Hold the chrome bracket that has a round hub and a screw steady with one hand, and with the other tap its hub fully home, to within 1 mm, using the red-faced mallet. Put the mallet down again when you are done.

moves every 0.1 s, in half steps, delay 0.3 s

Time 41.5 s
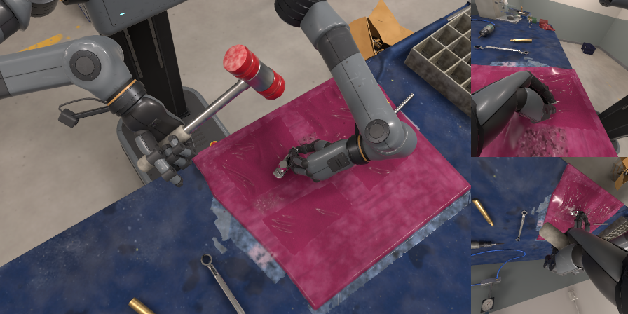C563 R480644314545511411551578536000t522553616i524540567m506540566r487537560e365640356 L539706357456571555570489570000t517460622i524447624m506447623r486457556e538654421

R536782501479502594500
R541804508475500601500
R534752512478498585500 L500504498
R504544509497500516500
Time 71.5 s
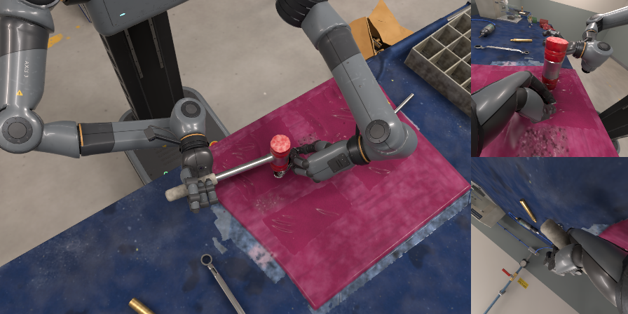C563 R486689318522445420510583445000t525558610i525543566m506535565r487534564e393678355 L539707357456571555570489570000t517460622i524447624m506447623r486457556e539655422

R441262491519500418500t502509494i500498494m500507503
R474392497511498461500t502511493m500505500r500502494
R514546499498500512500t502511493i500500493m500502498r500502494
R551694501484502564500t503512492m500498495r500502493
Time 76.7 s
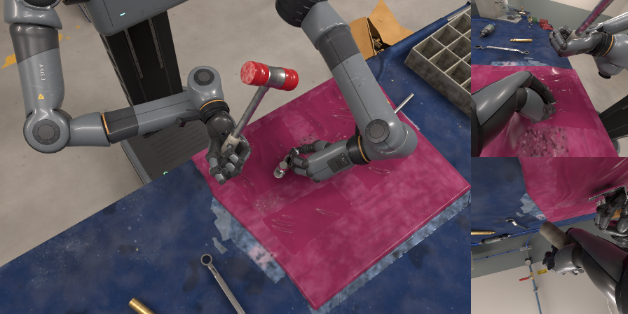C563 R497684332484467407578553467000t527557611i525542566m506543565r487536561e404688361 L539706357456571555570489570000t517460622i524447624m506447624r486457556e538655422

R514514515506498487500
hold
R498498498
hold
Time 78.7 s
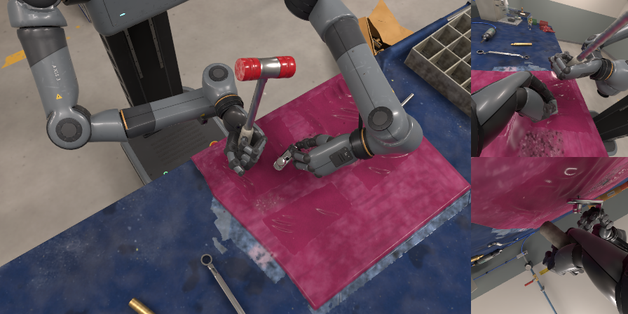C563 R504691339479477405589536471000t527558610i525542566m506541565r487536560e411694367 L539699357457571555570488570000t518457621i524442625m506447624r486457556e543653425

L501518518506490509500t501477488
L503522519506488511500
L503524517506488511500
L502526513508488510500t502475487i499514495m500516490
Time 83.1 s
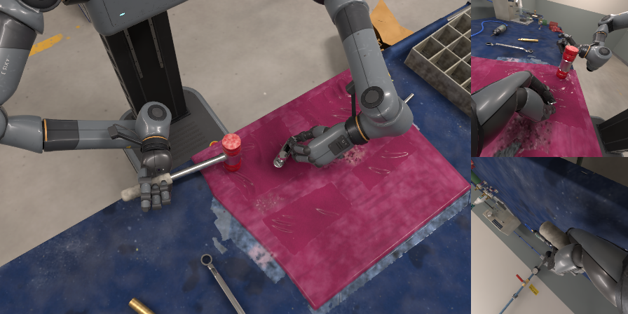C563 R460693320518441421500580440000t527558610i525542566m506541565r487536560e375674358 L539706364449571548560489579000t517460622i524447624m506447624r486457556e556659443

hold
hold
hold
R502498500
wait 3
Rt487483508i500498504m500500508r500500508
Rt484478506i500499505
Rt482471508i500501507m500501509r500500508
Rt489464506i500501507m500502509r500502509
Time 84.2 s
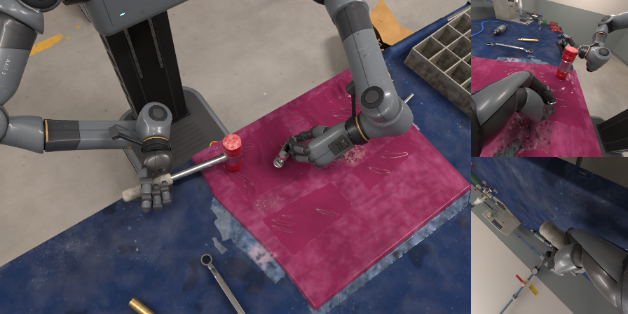C563 R461693320518441421500580440000t527558610i525542566m506541565r487536560e375675358 L539706364449571548560489579000t517460622i524447624m506447624r486457556e556659443

Rt502459505i500500505m500501507r500502509
R500502502500500502500t506463502i500497502m500499505r500500507
Rt507479501i500495501m500498504r500499505
Rt504493501m500497504r500498504
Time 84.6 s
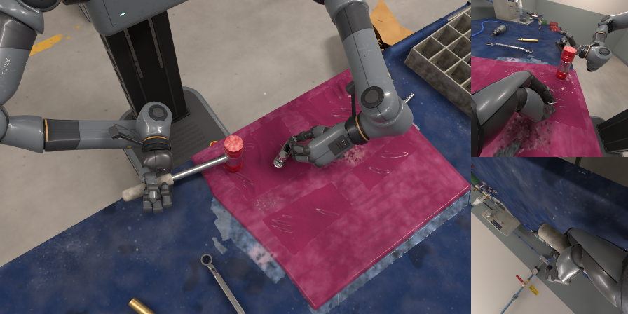C563 R461693320518441421501580441000t510529620i524542573m506541575r487537569e375675358 L539706364449571548560489579000t517460622i524447624m506447624r486457556e556659443

Ri500496502m500498504r500498504
Rt501502501i500497503m500498504r500498504
Ri500498503m500499504r500499504
Ri500498504m500499505r500499505
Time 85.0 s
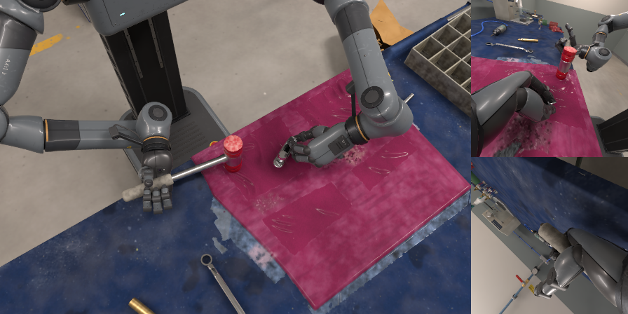C563 R461693320518441421500580440027t516495623i524537576m506539582r487536578e375675358 L539706364449571548560489579000t517460622i524447624m506447624r486457556e556659443

Ri500499504m500499505r500499505
Ri500499504m500499505r500499505
Ri500499504m500499505r500500505
Ri500499504m500499505r500500505
Ri500499504m500500505r500500505
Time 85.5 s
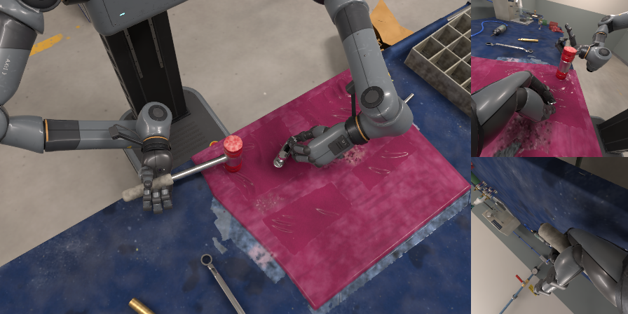C563 R461693320518441421501580440022t517497624i523534582m506537589r488534585e375675358 L539706364449571548560489579000t517460622i524447624m506447624r486457556e556659443

R502504500508496499500i500499504m500500505r500500505
R502508500518494499500i500500504m500500505r500500505
R502506502524492500500i500500505
R504504503526490503500i500500505m500500502
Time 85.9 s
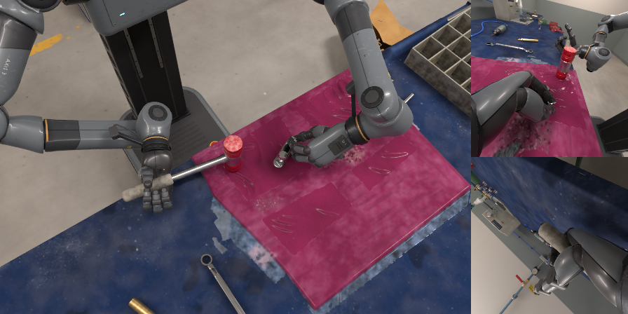C563 R461693320518441421501580440021t517497624i523533587m506536595r488534592e375675358 L539706364449571548560489579000t517460622i524447624m506447624r486457556e556659443

R504504501526492505500i500500505
R504504501526492505500i500501505
R504504501528492505500i500501505
R502502500528490505500i500501505
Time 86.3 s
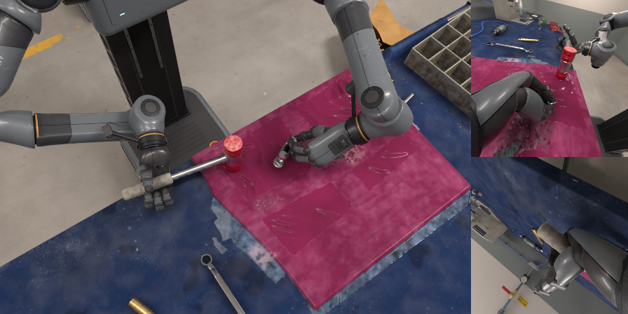C563 R461696320524457413503590456021t517497624i523533594m506536600r488534597e371672359 L539706364449571548560489579000t517460622i524447624m506447624r486457556e556659443

R502502500526490505500i500501504e482464497
R502502500526492505500i500501504
R504504503528492505500
R504502503528492505500i500501503
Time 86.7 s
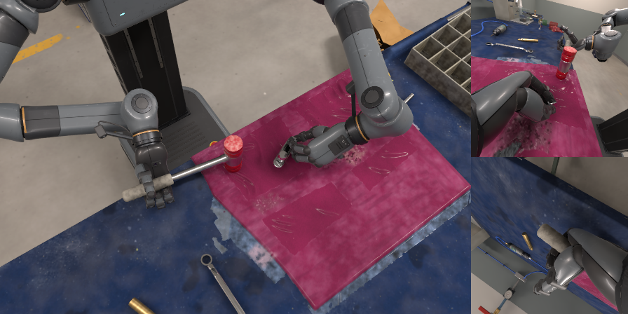C563 R462697320532476408502597475022t517497624i523534600m506536600r488534597e367667359 L539706364449571548560489579000t517460622i524447624m506447624r486457556e556659443

R504502501526492505500
R502502500526492505500i500499500
R500500500516494503500i500499498
Rr500501500
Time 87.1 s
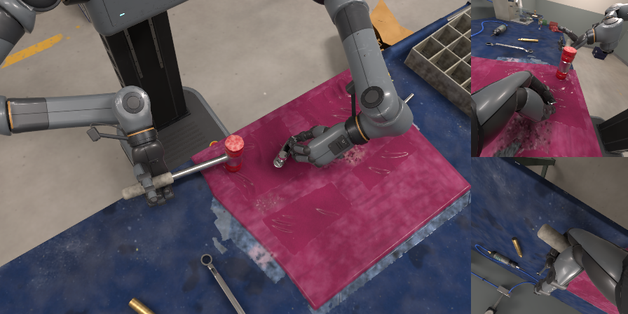C563 R463699321538495407499600495022t517497624i523535604m506536600r488534597e364660358 L539706364449571548560489579000t517460622i524447624m506447624r486457556e556659443

hold
hold
Ri500497494m500494489r500493489
Ri500496493m500493488
Rm500493488
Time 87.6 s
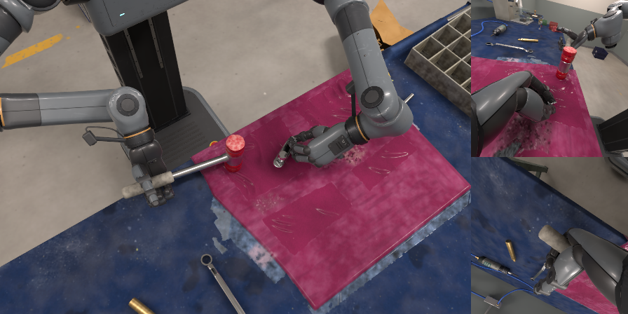C563 R463699321541504409498600504022t517497624i523534602m506536600r488535597e362656359 L539706364449571548560489579000t517460622i524447624m506447624r486457556e556659443

Ri500498494m500496490
Ri500499495m500499492
Ri500500495m500500494r500499499
Ri500500495m500501495
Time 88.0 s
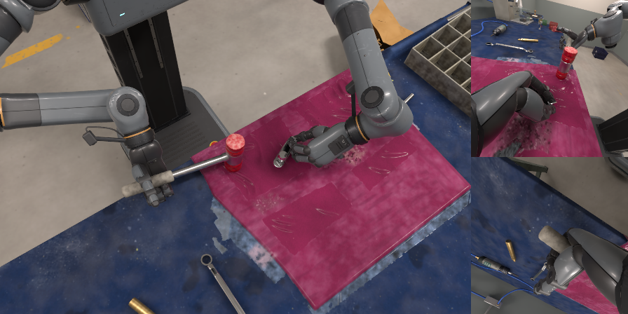C563 R463700321541504409498600504016t517497624i523530596m506529588r488528587e362656358 L539706364449571548560489579000t517460622i524447624m506447624r486457556e556659443

Ri500500496m500502496
Ri500500496m500502496
Ri500501496m500502496
Ri500501496m500502496
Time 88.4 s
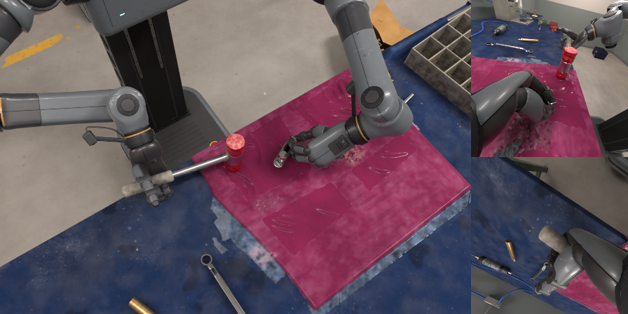C563 R463700320541504409498600504016t517497624i523530589m506529580r488528586e362656358 L539706364449571548560489579000t517460622i524447624m506447624r486457556e556659443

Ri500501496m500502496
Rt500506500i500502496m500503496r500504499
Rt500520500i500501495m500503496
Rt499534501i500501496m500503497
Rt500533500i500501496m500503497
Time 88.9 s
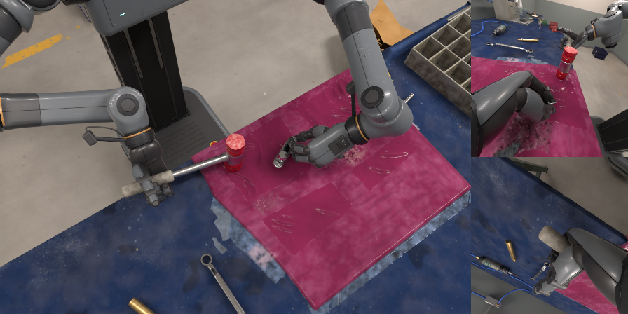C563 R463700321541504409498600504018t517497624i523531583m506532574r488528586e362656358 L539706364449571548560489579000t517460622i524447624m506447624r486457556e556659443

Rt502533497i500502496m500503497r500496490
Rt503526495i500501496m500503497r500496489
Rt503521494i500500494m500503496
Rt503516494i500499493m500503496
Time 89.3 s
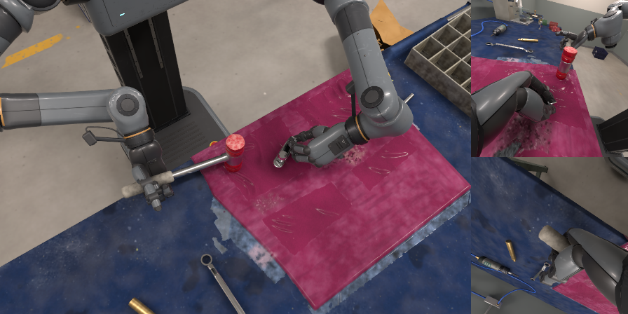C563 R463700320541504409498600504000t516520625i523532578m506535570r488532585e362656359 L539706364449571548560489579000t517460622i524447624m506447624r486457556e556659443

Rt503514494i500499492
Rt503513494m500503497
Ri500499493
Ri500499493m500504498
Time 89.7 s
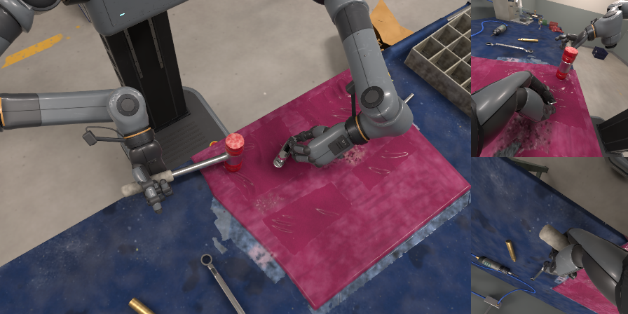C563 R463700321541504409498600504000t518544621i524538577m506537567r488529575e362656358 L539706364449571548560489579000t517460622i524447624m506447624r486457556e556659443

hold
R502496500502500498500
R508486499505498495500
R517474497506494491500
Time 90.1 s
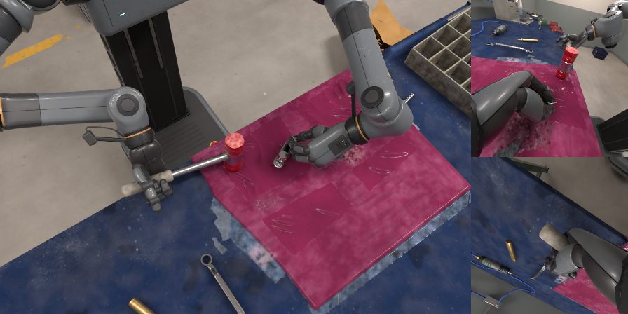C563 R463700321541504409497600503000t520552617i524540573m506537567r488529575e362656358 L539706364449571548560489579000t517460622i524447624m506447624r486457556e556659443

R527470495506492489500
R538470493508492487500i500500493
R548472491510492488500
R557472490509490485500
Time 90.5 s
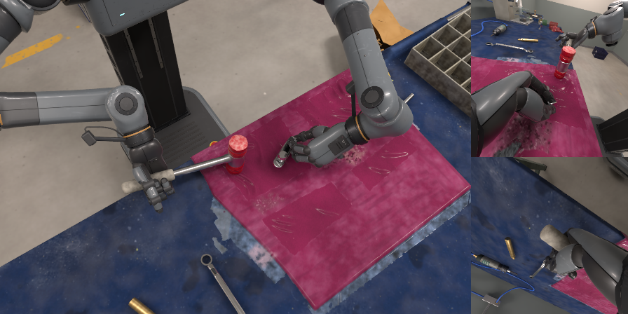C563 R465697320543505410500600505000t520553617i524541572m506538567r488529576e362654358 L539706364449571548560489579000t517460622i524447624m506447624r486457556e556659443

R565474488509490485500t501506496i500500492m500503497
R572474487511490486500t501505497
R574474485511490486500t501504497
R567480488508490487500
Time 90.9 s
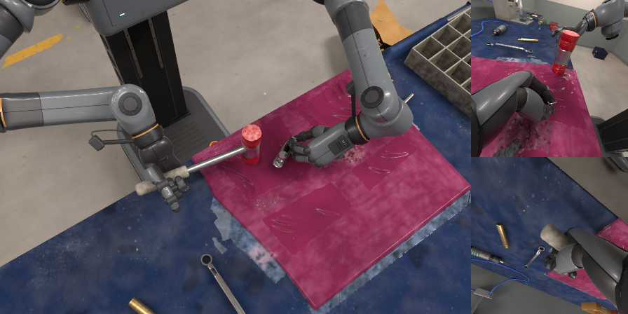C563 R475691318549505413508599510000t520553617i525542570m506538567r488529576e366654356 L539706364449571548560489579000t517460622i524447624m506447624r486457556e556659443

R542488493506494491500
R513494498
Lt506464478i499511495m500521486
hold
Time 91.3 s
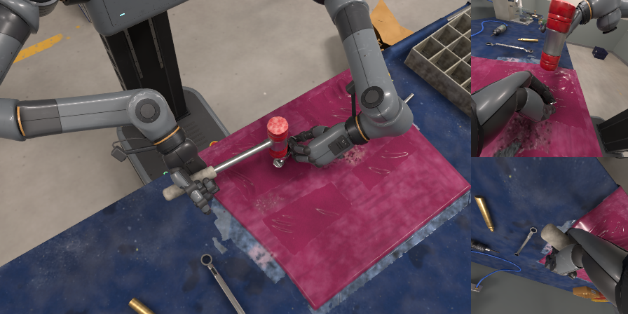C563 R492686315556505417515597516000t520554615i525541568m506538566r488529576e376656352 L539706364449571548560489579000t517460622i524447624m506447624r486457556e556659443

R500500502505498497500
hold
R496464499509498485500
R489402496517498462500
